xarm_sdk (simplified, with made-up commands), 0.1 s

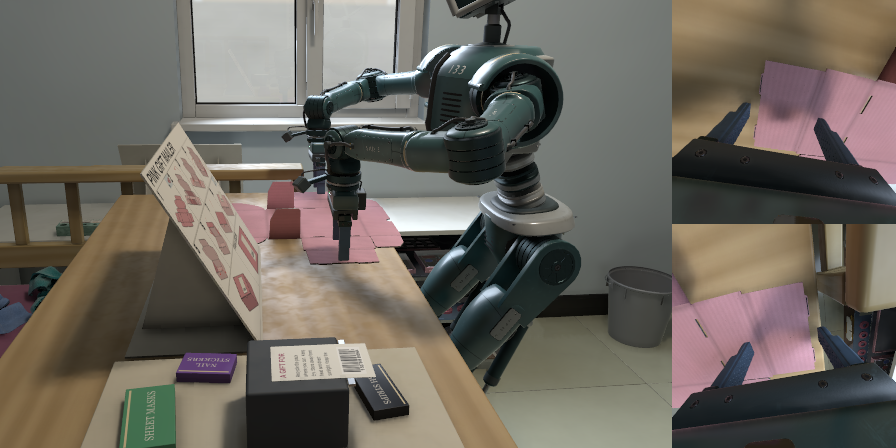R 387 -241 29, 0 8 -100, 1 -100 -8, 90. L 386 222 30, 0 -8 -100, 0 -100 8, 90. Base. Camera 543 1409 458, -12 -94 -31, -99 12 2
right.set_servo_cartesian([386.5, -241.4, 28.6, -175.4, 0.1, 0.3])
right.set_gripper_position(694)
left.set_servo_cartesian([385.9, 222.3, 29.6, 175.5, -0.3, -0.2])
left.set_gripper_position(693)
base.move(0.0, 0.0, 0.0)

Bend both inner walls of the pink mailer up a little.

right.set_servo_cartesian([387.1, -236.5, 14.3, -175.7, 0.1, 0.3])
left.set_servo_cartesian([385.7, 218.0, 15.3, 175.5, -0.1, -0.2])
base.move(-0.1, 0.0, 0.0)
